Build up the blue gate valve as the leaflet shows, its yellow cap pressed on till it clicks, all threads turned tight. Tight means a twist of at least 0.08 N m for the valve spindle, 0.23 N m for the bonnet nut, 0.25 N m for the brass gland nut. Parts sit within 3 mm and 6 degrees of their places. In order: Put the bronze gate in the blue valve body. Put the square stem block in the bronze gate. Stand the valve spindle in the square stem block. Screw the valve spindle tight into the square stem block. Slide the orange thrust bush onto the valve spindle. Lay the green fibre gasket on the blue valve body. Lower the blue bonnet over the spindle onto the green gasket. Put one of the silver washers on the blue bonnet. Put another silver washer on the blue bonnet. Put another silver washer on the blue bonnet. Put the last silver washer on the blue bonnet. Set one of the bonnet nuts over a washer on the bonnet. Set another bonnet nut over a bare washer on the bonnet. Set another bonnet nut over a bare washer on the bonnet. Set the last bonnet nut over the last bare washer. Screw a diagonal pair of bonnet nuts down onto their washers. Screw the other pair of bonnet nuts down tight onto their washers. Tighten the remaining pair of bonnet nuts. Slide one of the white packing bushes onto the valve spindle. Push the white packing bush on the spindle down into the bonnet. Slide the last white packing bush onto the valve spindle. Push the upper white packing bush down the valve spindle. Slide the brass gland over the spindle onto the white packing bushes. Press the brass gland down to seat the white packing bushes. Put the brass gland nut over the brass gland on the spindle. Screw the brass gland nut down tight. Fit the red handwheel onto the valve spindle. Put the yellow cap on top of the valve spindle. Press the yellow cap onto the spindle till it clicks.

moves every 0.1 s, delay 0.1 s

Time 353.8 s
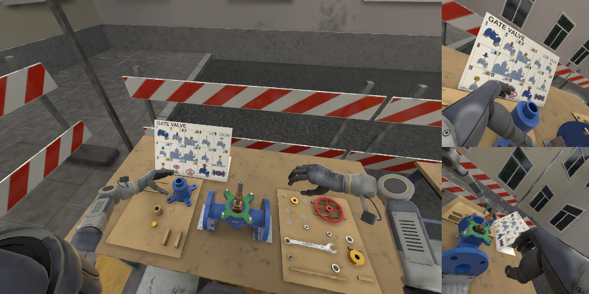C545 R569628328462589524425455547040t515519625i521574626m504575625r488575622l473577609e601619235 L440670361591542500500501400096t515512623i521394624m504394625r488394621l472395602e412622266

hold
L499500499
hold
L500499499
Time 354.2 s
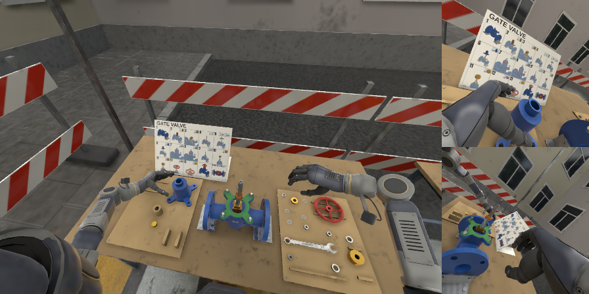C545 R569628328462589524425455547040t515519625i521574626m504575625r488575622l473577609e601619235 L439671361591542501500500400096t515512623i521394624m504394625r488394621l472395602e412622267

hold
hold
hold
hold
L501499499
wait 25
L508503498
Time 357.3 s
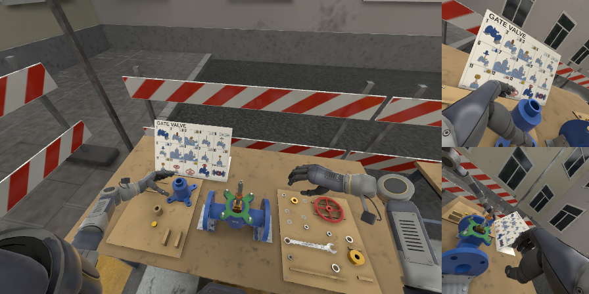C545 R569628328462589524425455547040t515519625i521574626m504575625r488575622l473577609e602619235 L440671361591542501500500400096t515512623i521394624m504394625r488394621l472395602e412622267

L516507498
L521509498
L521509499
L521509499
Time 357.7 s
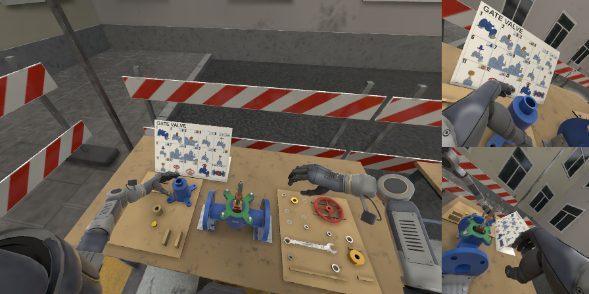C545 R569628328462589524425455547040t515519625i521574626m504575625r488575622l473577609e601619235 L447674361591542500500500400096t515512623i521394624m504394625r488394621l472395602e415624266

L518507499500500500500
L514506499
L510504499
L507502499
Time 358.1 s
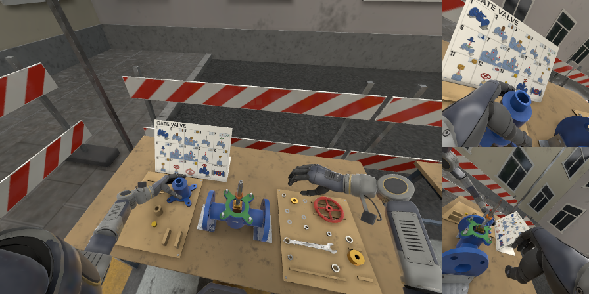C545 R569628328462589524425455547040t515519625i521574626m504575625r488575622l473577609e601619235 L454678361591542500500500400096t515512623i521394624m504394625r488394621l472395602e419626266

L504501499
hold
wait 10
Lt500489502i500505502m500505500r500506500l500504502
hold
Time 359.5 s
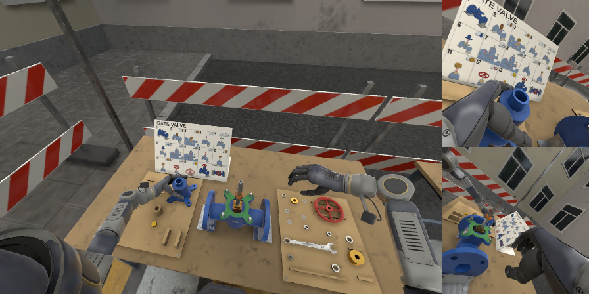C545 R569628328462589524425455547040t515519625i521574626m504575625r488575622l473577609e601619235 L455678361591542500500500400096t515512623i521394624m504394625r488394621l472395602e420626266

Lm500505500r500506500
Lt500495500i500499500m500505500r500506500
Lt500496500m500505500r500506500
Lt500496500m500505500r500506500
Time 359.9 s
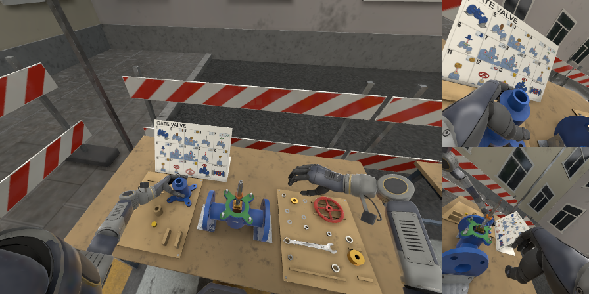C545 R569628328462589524425455547040t515519625i521574626m504575625r488575622l473577609e601619235 L455678361591542500500500400087t515501625i521397625m504400625r488401621l472399604e420626266

Lt500495500m500505500r500506500l500496498
Lm500505500r500506500
Lt500496500m500505500r500506500
Lt500496500m500505500r500506500
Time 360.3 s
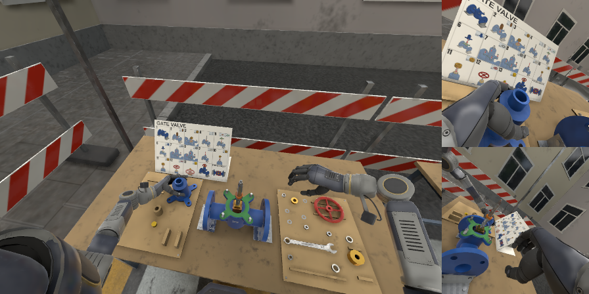C545 R569628328462589524425455547040t515519625i521574626m504575625r488575622l473577609e601619234 L455678361591542500500500400079t515495625i521397625m504406625r488410621l472396602e420626266

Lt500496500m500505500r500501500
Lt500496500m500505500
Lt500497500m500505500
Lt500502500m500505500
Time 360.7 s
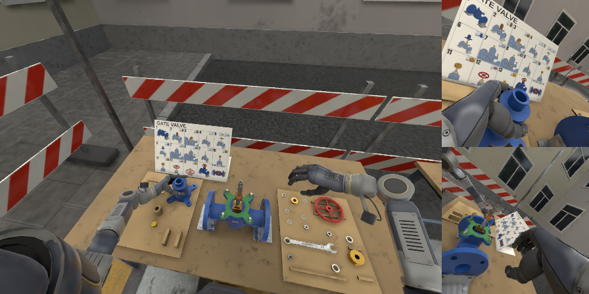C545 R569628328462589524425455547040t515519625i521574626m504575625r488575622l473577609e601619234 L455678361591542500500500400072t515491625i521397625m504413625r488411621l472395602e420626266

Lt500497500i500502501m500501500r500499500
Lt501471496i499515504m500507499r500501500l500501501
Lt504449484i499528504m500514497r500502500l500502501
Lt506442475i499534502m500519495r500505500l500503502
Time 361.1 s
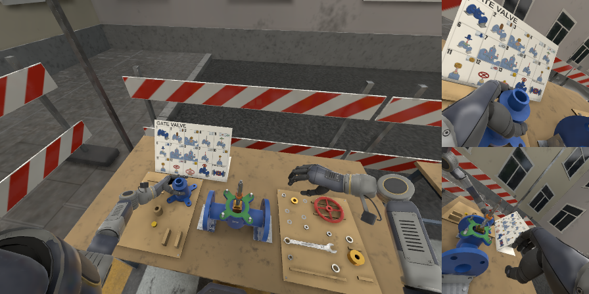C545 R569628328462589524425455547040t515519625i521574626m504575625r488575622l473577609e601619234 L455678361591542500500500400066t515488625i521400626m504415625r488411621l472396602e420626266

L501499499m500518496r500503500l500504502
Li500528502m500516497r500498500l500504502
Li500525501l500502501
hold
Lr500502500l500501501
Lr500504500
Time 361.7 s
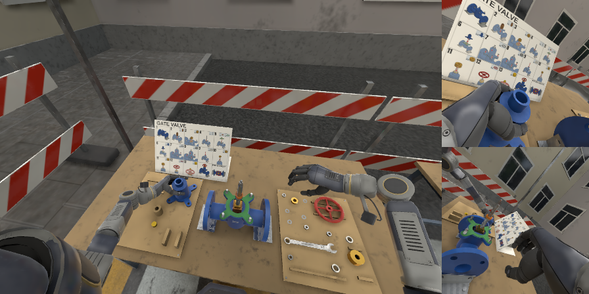C545 R569628328462589524425455547040t515519625i521574626m504575625r488575622l473577609e602619234 L455678361591542500500499400063t515490624i521406627m504418625r488411621l472402605e420626266

hold
L500497499m501514497r500498500l500504502e496499500
L501495499
L501491499l500504501
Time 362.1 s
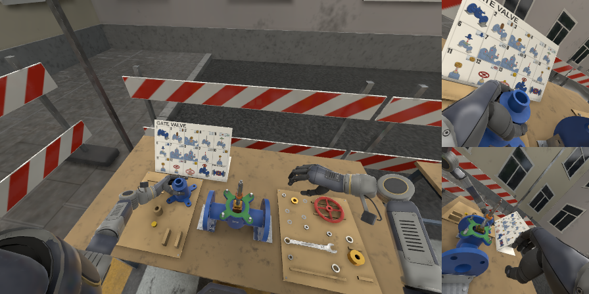C545 R569628328462589524425455547040t515519625i521574626m504575625r488575622l473577609e602619234 L455678361591542500500499400063t515490624i520406627m504418625r488412621l472406607e419626266

L500485499
L499480499i500524501r500503500
L499478499
L499477499t516441477r500501500l500499500
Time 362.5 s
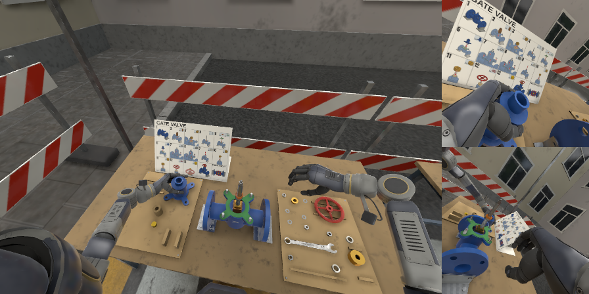C545 R569628328462589524425455547040t515519625i521574626m504575625r488575622l473577609e602619234 L456673360591542500500500400061t506488623i521406627m505420625r488412621l473409608e418626263

L499481499t517442477m499512497r500497500
hold
Lt517441476i498524501r500499500
Lt517441476r500506500
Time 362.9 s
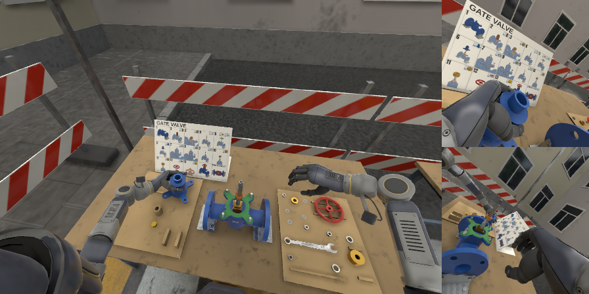C545 R569628328462589524425455547040t515519625i521574626m504575625r488575622l473577609e602619234 L455668360591542500500500400061t508489623i521405627m504420625r488410621l473408608e417626260

Lr500508500
L499496499t515441476r500499500
hold
hold
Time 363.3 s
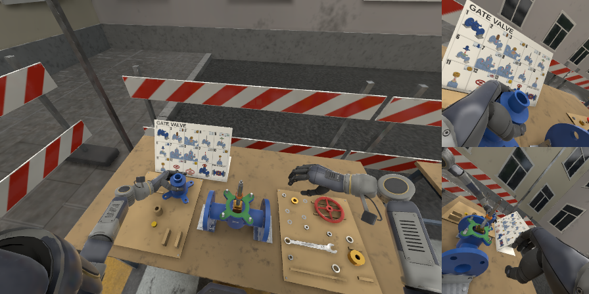C545 R569628328462589524425455547040t515519625i521574626m504575625r488575622l473577609e602619234 L455668360591541500500500400061t513489623i519405627m504420625r488413621l473408608e417626260

hold
R501498498 L500495499r500502500
R501492498e501492502 L500489499e496490501
R501484498e500483502 L500481499e496481501
R500478498e501478502 L499474499t513441476i501523501r500498500e498477501
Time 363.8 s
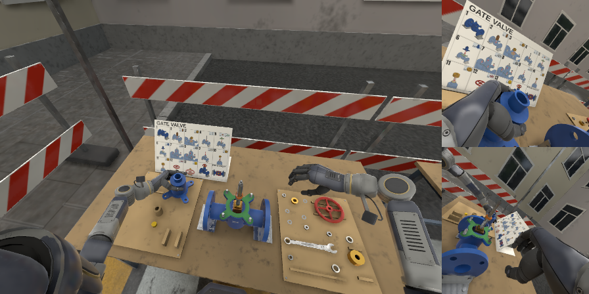C545 R569628328462589524425455547040t515519625i521574626m504575625r488575622l473577609e602619234 L456668360591541500500500400061t513489623i519405627m504420625r488412621l473408608e417626260

R500477498e501478502 L499474498500500502500e499478500
R500479498e500479502 L500476498e499479501
R501486498e499483502 L500483499r500502500e499482503
R501494498 Lm499510497r500504500e499491504
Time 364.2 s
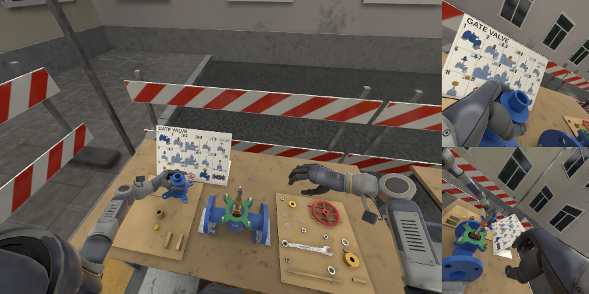C545 R569627328462589524424455547040t515519625i521574626m504575625r488575622l473577609e602619234 L455668360591542500500500400061t514489624i519405627m504420625r488411621l473408608e417626260

hold
Lr500497500
hold
hold
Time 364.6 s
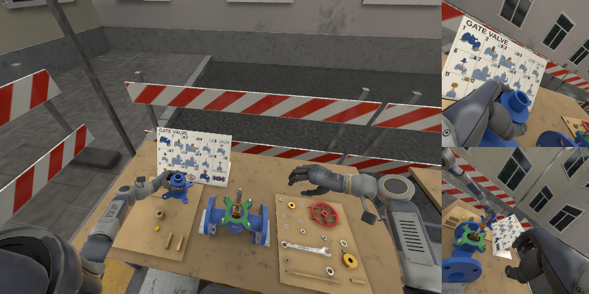C545 R569628328462589524425455547040t515519625i521574626m504575625r488575622l473577609e601619234 L455669360591542500500500400061t515489624i519405627m503421625r488414621l473408608e417626261

L505487495i501522502m500510498r500503500
L511477492500500501500r500507500
L518466489500500500500r500504500
L523459486r500497500e501503482
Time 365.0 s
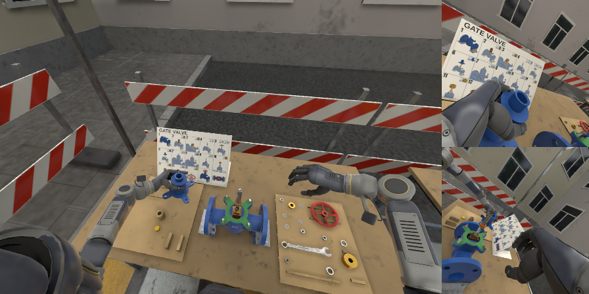C545 R569628328462589524425455547040t515519625i521574626m504575625r488575622l473577609e602619234 L458665359591542500500500400061t515488623i520405627m503420625r488414621l473408608e418627257

L526454485500501499500e500501483
L527452485e501501486
L527452485501501499500e500500489
L527452485r500503500e497499492
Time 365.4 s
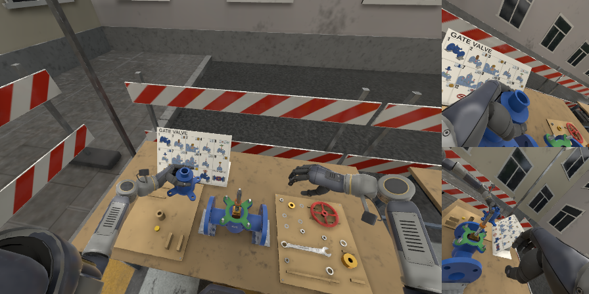C545 R569628328462589524425455547040t515519625i521574626m504575625r488575622l473577609e601619234 L468647353592540500500499400061t515488623i520405627m503420625r488411621l473408608e419628249

L527452484500501499500e496498495
L528452483500501499500t511442477r500501500e495498499
L529454483500501499500i500522502r500497500e494498501
L530456482500500499500e495498504
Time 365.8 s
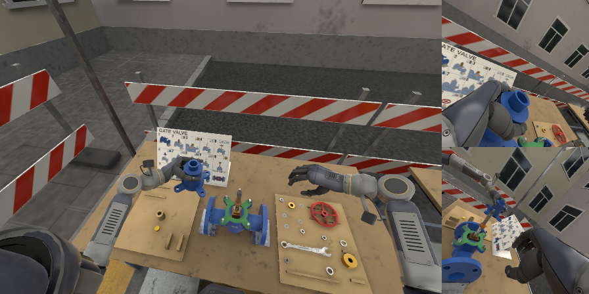C545 R569628328462589524425455547040t515519625i521574626m504575625r488575622l473577609e601619234 L481628347592538499499499400061t515488623i520405627m503420625r488413621l473408608e419628246

L532458481501500498500e497499506
L534460479501501498500r500504500e500501510
L536462478500501498500r500506500e504503514
L537464478r500502500e508504517
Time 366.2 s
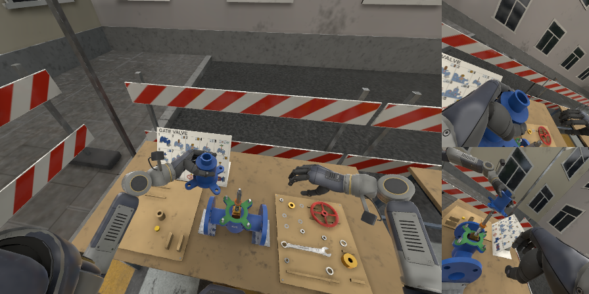C545 R569628328462589524425455547040t515519625i521574626m504575625r488575622l473577609e601619234 L495611340594535499499499400061t514488623i520405627m503420625r488411621l473408608e419628248

L537467478500500498500r500496500e511504518
L537470478500500498500e513505520
L537482477500501498500e517507513
L533496479t511442477m501510498r500504500e521509498
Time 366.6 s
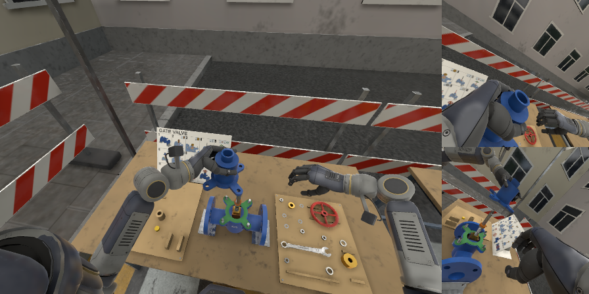C545 R569628328462589524425455547040t515519625i521574626m504575625r488575622l473577609e601619234 L512598331595532498498499400061t514488623i520405627m503420625r488411621l473408608e425630256

L520511486r500506500e518508483
L506519493500500500500r500503500e507505478
L498516498r500496500e497502487
L496507498e493500496
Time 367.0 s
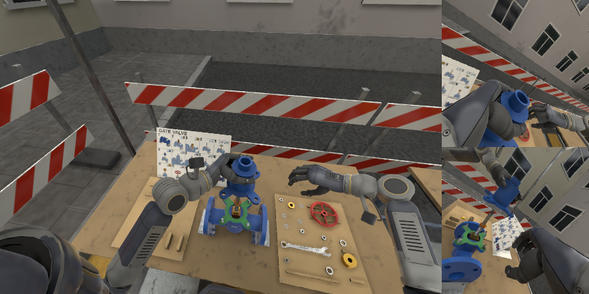C545 R568629328461589524425454547040t515519625i521574626m504575625r488575622l473577609e601619234 L522601325595530498498499400061t514488623i520405627m503420625r488415621l473408608e433633250

L497501497e496500499
Lr500503500e500500498
Lr500506500
Lr500504500
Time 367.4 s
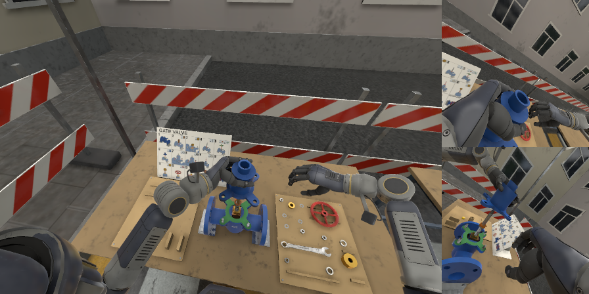C545 R569628328462589524425455547040t515519625i521574626m504575625r488575622l473577609e601619234 L522604325595530498498499400061t514488623i520405627m503420625r488411621l473408608e431633249

Lr500497500
hold
hold
hold
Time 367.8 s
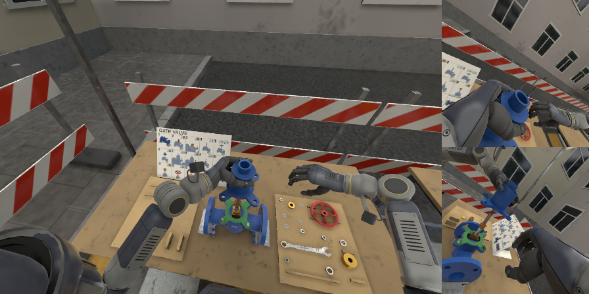C545 R569628328461589524425454547040t515519625i521574626m504575625r488575622l473577609e601619234 L522604325595530498498499400061t514488623i520405627m503420625r488412621l473408608e431633249

Lr500504500
L497498496
Lr500501500
Lr500496500
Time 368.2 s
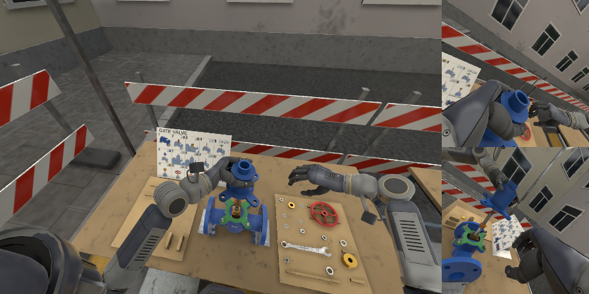C545 R569628328461589524425454547040t515519625i521574626m504575625r488575622l473577609e601619234 L522604325595530497498499400061t514488623i520405627m503420625r488414621l473408608e430633249

hold
hold
Lr500505500
Lr500508500
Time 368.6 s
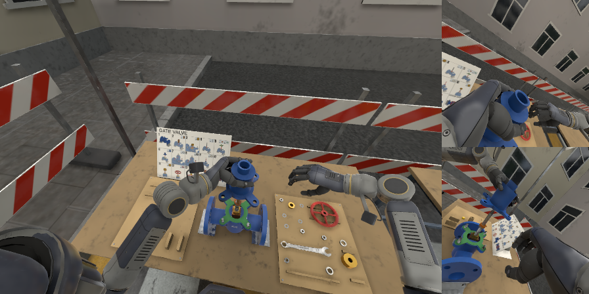C545 R569628328461589524425455547040t515519625i521574626m504575625r488575622l473577609e601619234 L522604325595530497498499400061t514488623i520405627m503420625r488410621l473408608e430632249

Lr500503500
Lr500495500
hold
hold
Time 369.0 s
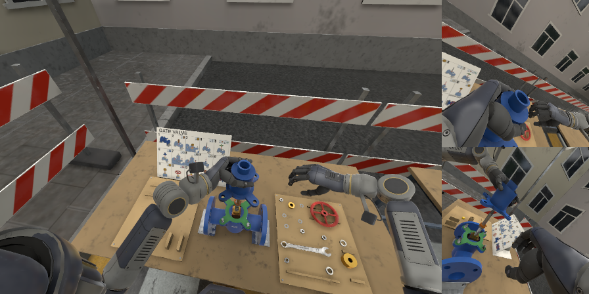C545 R569628328461589524425455547040t515519625i521574626m504575625r488575622l473577609e601619234 L522604325595530497498499400061t514488623i520405627m503420625r488412622l473408608e430632249

L497502497501501498500r500505500
L496509497502501496500r500509500
L496516498r500504500
L497519498m500510498r500495500
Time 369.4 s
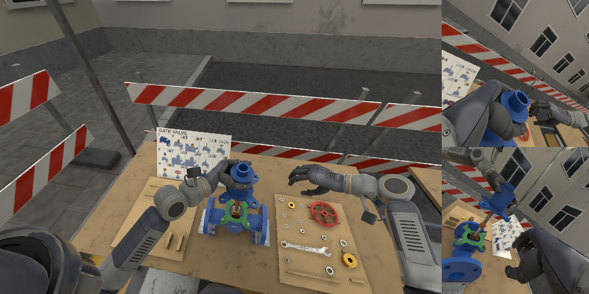C545 R569628328461589524425454547040t515519625i521574626m504575625r488575622l473577609e601619234 L521608325596526497497500400061t514488623i520405627m503420625r488415622l473408608e424631248

L498525498500500500500e477489503
L499530498e476488506
L499528498r500505500e484492505
L498521499r500509500e491495503
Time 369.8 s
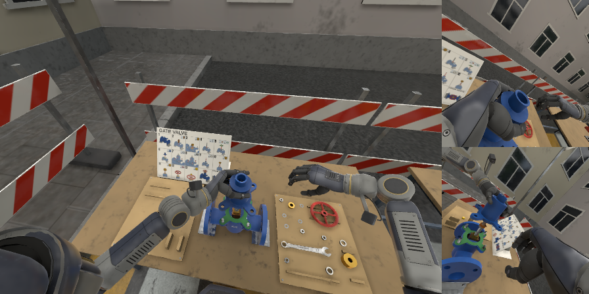C545 R569628328462589524425455547040t515519625i521574626m504575625r488575622l473577609e601619234 L521619325597526497497500400061t514488623i520405627m503420625r488410622l473408608e414626249

L498511499r500504500e496497503
L499503498r500495500e499499502
Le501501501
L499497499
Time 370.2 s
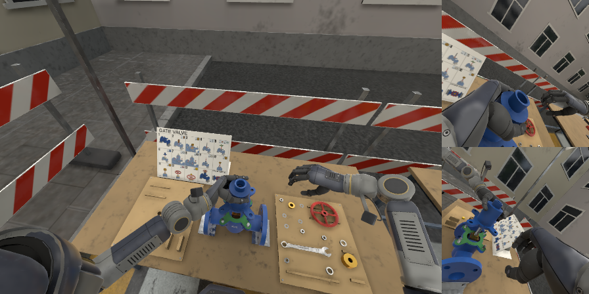C545 R569628328462589524425455547040t515519625i521574626m504575625r488575622l473577609e601619234 L521627324597525497497500400061t513488623i520405627m503420626r488412622l473408608e411624250

Lr500505500e502501500
Lr500509500
Lr500503500
Lr500495500
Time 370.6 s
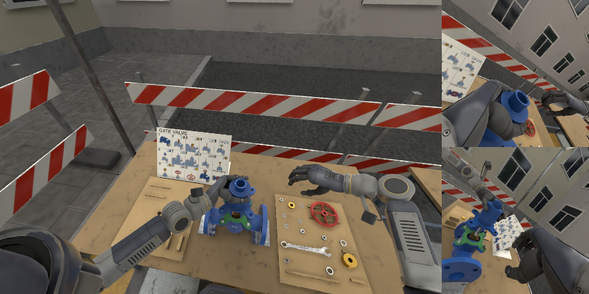C545 R569628328462589524425455547040t515519625i521574626m504575625r488575622l473577609e601619234 L522627325597525497497500400061t513488623i520405627m503420626r487415622l473408608e411624250

hold
hold
Lr500506500
Lr500509500
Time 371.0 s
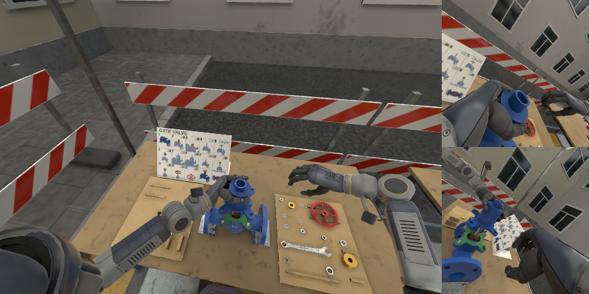C545 R569628328462589524425455547040t515519625i521574626m504575625r488575622l473577609e601619234 L521627325597525497497500400061t513488623i520405627m503420626r487410622l473408608e411624250

L499496499r500502500
Lr500494500
L499496499
hold
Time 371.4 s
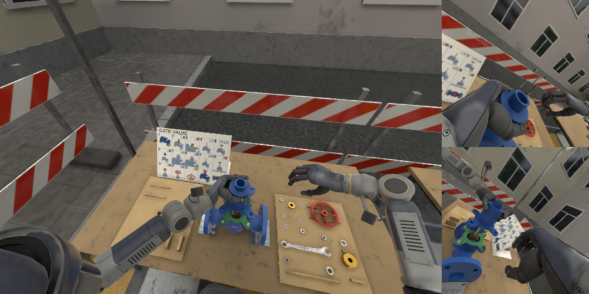C545 R569628328462589524425455547040t515519625i521574626m504575625r488575622l473577609e601619234 L522627325597525497497500400061t513488623i520405627m503420626r487412622l473408608e411624251

Lr500508500
hold
Lr500505500
Lr500494500
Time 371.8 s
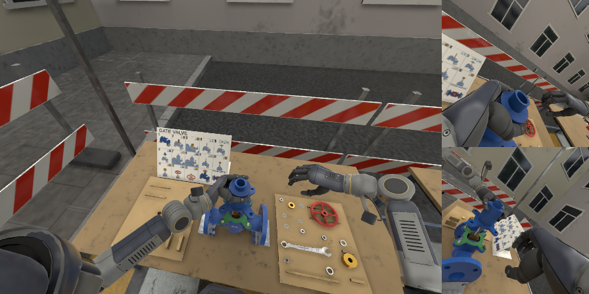C545 R569628328462589524425455547040t515519625i521574626m504575625r488575622l473577609e601619234 L522626325597525497497500400061t513488623i520405627m503420626r487416622l473408608e411624251

hold
hold
L499503498500501500500r500508499
L499508498501501499500r500508500
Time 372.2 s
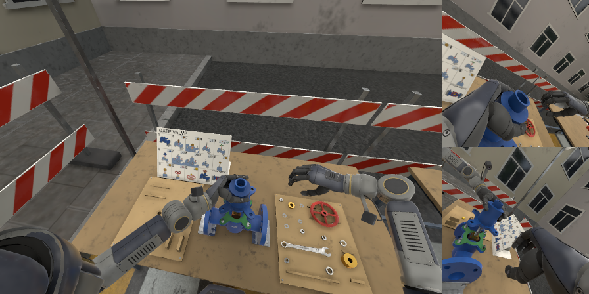C545 R569628328462589524425455547040t515519625i521574626m504575625r488575622l473577609e601619234 L522627325597525497497500400061t513488623i520405627m503420626r487410622l473408608e411624251

L498511499r500502500
L498511499r500494500
L499510499
L500507498
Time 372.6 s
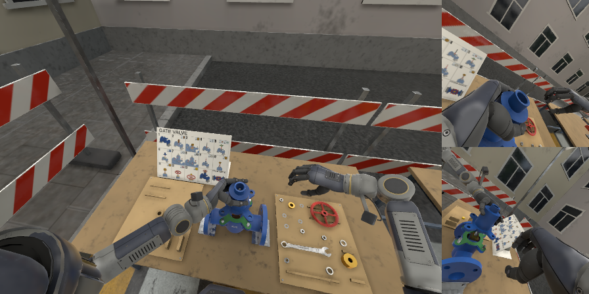C545 R569628328462589524425455547040t515519625i521574626m504575625r488575622l473577609e601619234 L522633325597524496496500400061t513488623i520405627m503420626r487412622l473408608e408622254

L499507499r500508500
L499510499
L499513499r500502500
L499515499r500494500
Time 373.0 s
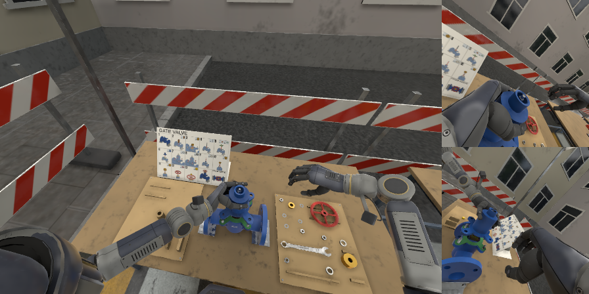C545 R569628328462589524425455547040t515519625i521574626m504575625r488575622l473577609e601619234 L522638325597524496496501400061t514488623i520405627m503420626r487416622l473408608e408621256

L499511499
L499504499
L499499498r501508500
hold
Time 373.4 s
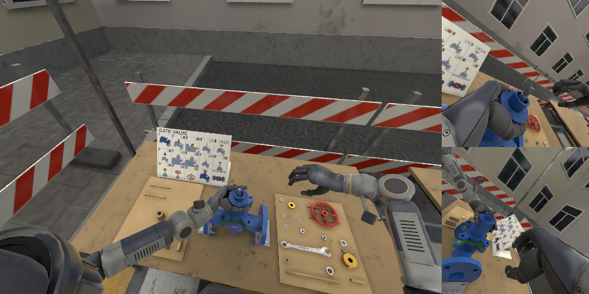C545 R569628328462589524425455547040t515519625i521574626m504575625r488575622l473577609e601619234 L522644325597524496496500400061t513488623i520405627m503420626r487410622l473408608e407620258

Lr500504500
Lr500494500
hold
hold
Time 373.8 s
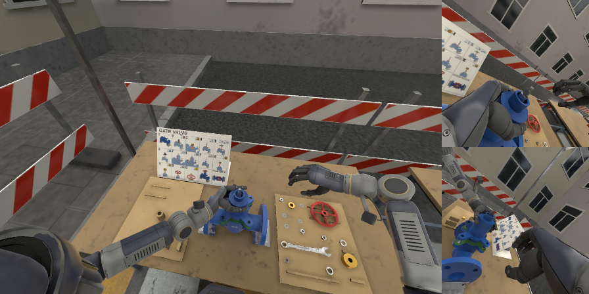C545 R569628328462589524425455547040t515519625i521574626m504575625r488575622l473577609e601619234 L522644325597524496496501400061t513488623i520405627m503420626r488412622l473408608e407621258

L499498499r500508499
L498499499
L498500499r500502500
L499500499r500494500
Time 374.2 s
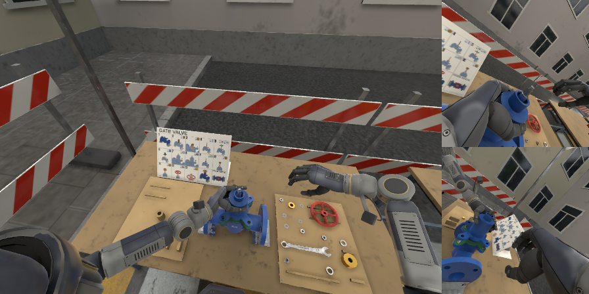C545 R569628328462589524425455547040t515519625i521574626m504575625r488575622l473577609e601619234 L522644325597524496496501400061t513488623i520405627m503420626r488416621l473408608e407620259

L499500499
L499500499
L499502499r500505500
L499503499r500509500
